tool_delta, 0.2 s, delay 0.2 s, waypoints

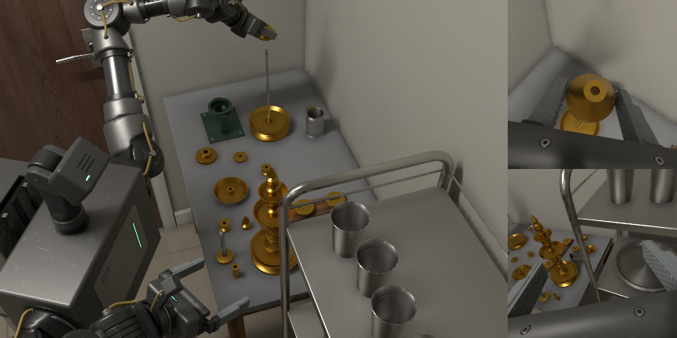R -104 903 545, 69 35 64, 69 -5 -72, 110. L -14 977 1422, 56 69 46, 62 1 -78, 56. Base. Camera 2112, -4 74 67, 100 5 0

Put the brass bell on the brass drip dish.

R500499501 L470514513501499497490 B500500500
